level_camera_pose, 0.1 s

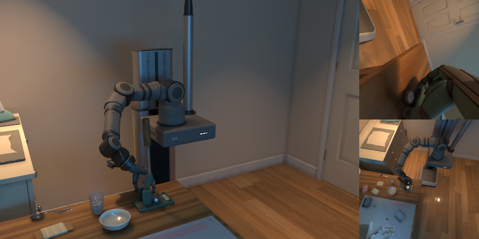R -125 616 1131, 21 90 -38, 87 0 48, 29, tips 12 11 104, 13 68 105, 5 37 62. Camera 636, 0 28 96, 100 0 0
R469654533521590462587500548029t500500500i500500500m500500500

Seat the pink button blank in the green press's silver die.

R469656533521590462587500548028i500500499
